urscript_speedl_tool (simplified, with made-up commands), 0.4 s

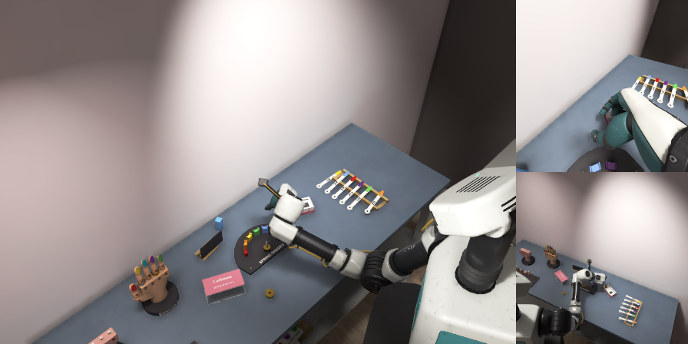R 3 1174 1030, -48 82 29, 51 -1 86, 19, tips 15 23 125, 15 71 126, 7 44 74, -10 40 66, -22 39 60. Base. Camera 1262, -2 71 71, 100 4 0

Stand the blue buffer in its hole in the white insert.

speedl(in_tool([0.123, -0.152, 0.082, 0.15, -0.06, -0.21]), a=5)
rq_move(202)
set_thumb([0.000, 0.000, 0.000])
set_index([0.000, 0.000, 0.000])
set_middle([0.000, 0.000, 0.000])
set_ring([0.000, 0.000, 0.000])
set_little([0.000, 0.000, 0.000])
set_base([0.000, 0.000, 0.000])
